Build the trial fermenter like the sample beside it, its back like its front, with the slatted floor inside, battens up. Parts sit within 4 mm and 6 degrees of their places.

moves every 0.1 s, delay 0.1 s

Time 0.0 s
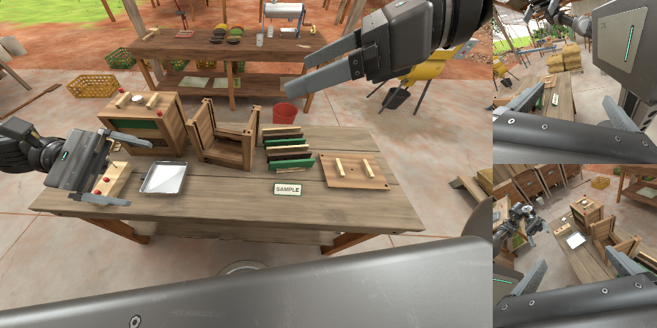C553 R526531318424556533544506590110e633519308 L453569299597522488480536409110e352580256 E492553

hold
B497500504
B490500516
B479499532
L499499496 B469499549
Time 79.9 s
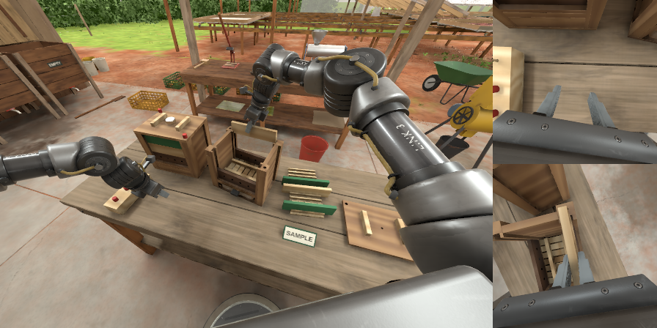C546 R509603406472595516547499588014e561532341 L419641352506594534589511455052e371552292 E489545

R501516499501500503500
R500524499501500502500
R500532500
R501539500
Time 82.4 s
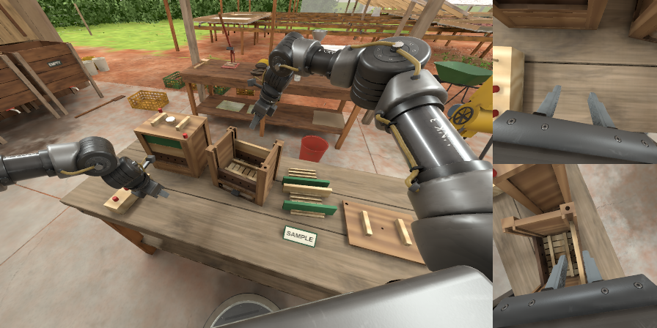C546 R517594402467593517545499589030e574527339 L419641352506594534589511455052e372552292 E489545

R552497475499495500500
R552506474499494499500
R550510474499494499500
R549514474499494499500
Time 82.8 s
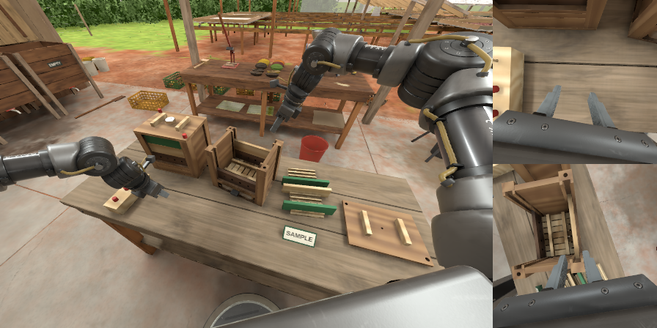C546 R536593392466593514538499592030e596525334 L419641352506594534589511455052e371552292 E489545

R548518473499493499500e547506480
R547521473500493499500
R544523472500493499500
R542527473499493499500
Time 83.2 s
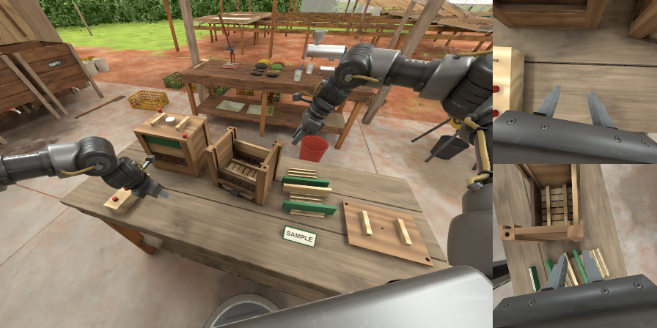C546 R555601381466593512530499595030e616528326 L419641352506594534589511455052e371552292 E489545

R539531473499494499500
R536536474499494499500
R531540476499494500500
R525546479499495500500
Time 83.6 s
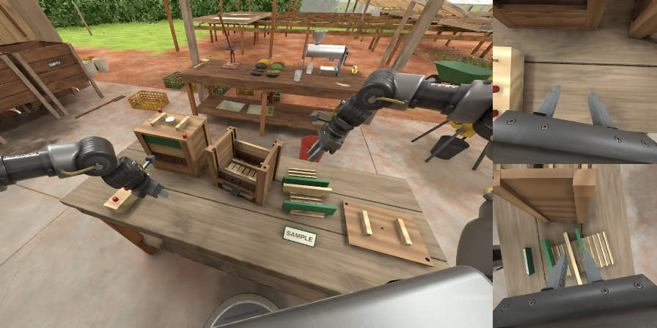C546 R571614370467594508521500598030e630535317 L419641352506594534589511455052e371552292 E489545

R516550482500496499500
R507549488500497499500
R499545492e499518504
R495533497500499500500
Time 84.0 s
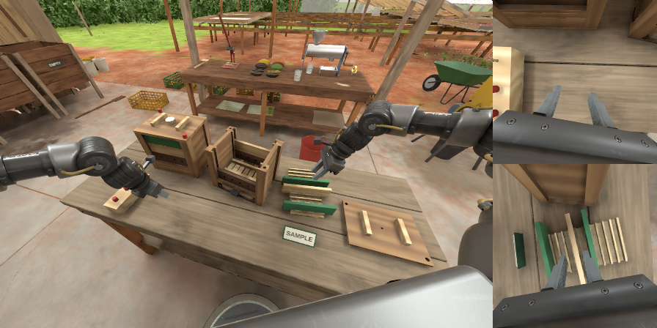C546 R576633364467594505516500599030e636545314 L419641352506594534589511455052e371552292 E489545

R495521499
R497509500
hold
hold
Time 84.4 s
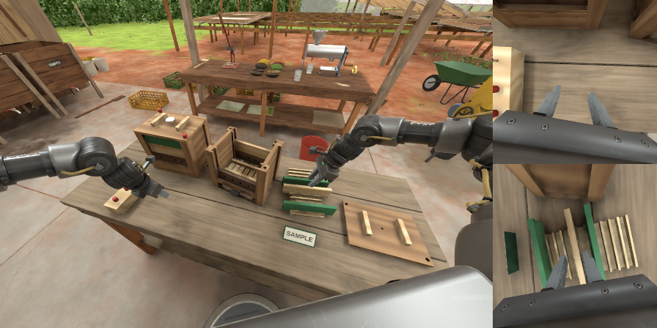C546 R575641363467594505515500599030e634549316 L419641352506594534589511455052e372552292 E489545

hold
R500500500
R499503501
R497508501
R494515501
R491524502501499500500
